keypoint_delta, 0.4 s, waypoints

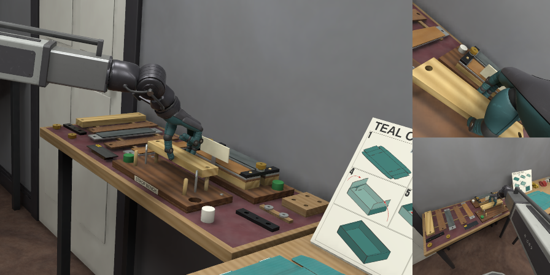R -26 447 1372, 2 100 2, 80 -2 61, 44, tips 15 16 122, 24 75 123, 7 75 123, -8 29 65, -17 31 57. Base. Camera 527, 2 28 96, 100 -9 0

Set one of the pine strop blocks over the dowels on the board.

R498503501512500510488501492t503531491i498484497m499485495r500500499l501500501 B500500500
